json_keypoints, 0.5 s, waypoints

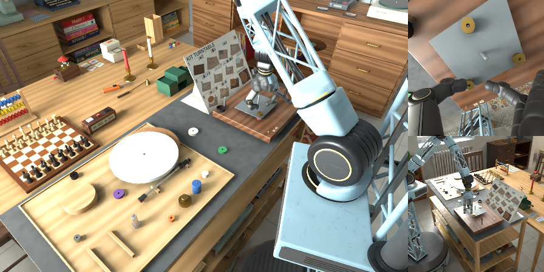R 326 -510 918, -4 -3 -100, -80 -60 5, 34, tips 0 -29 158, 30 125 157, 0 27 160, -30 124 157. Base. Camera 223 589 1709, 25 -70 -67, -95 -32 -1
{"arm": {"points": [330.6, -506.4, 1037.9, 347.4, -494.3, 916.7, 304.7, -526.5, 919.4], "thumb": [0.0, -29.5, 157.8], "index": [30.3, 124.5, 157.2], "middle": [0.0, 27.4, 160.2], "ring": [-30.3, 124.2, 156.9]}, "base": [0.0, 0.0, 0.000]}

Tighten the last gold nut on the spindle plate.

{"arm": {"points": [330.8, -484.8, 1032.5, 347.8, -473.7, 911.2, 302.0, -501.0, 914.1], "thumb": [0.0, -29.7, 158.4], "index": [30.3, 123.9, 157.5], "middle": [0.0, 27.5, 160.4], "ring": [-30.3, 123.7, 157.7]}, "base": [0.2, -0.2, 0.000]}
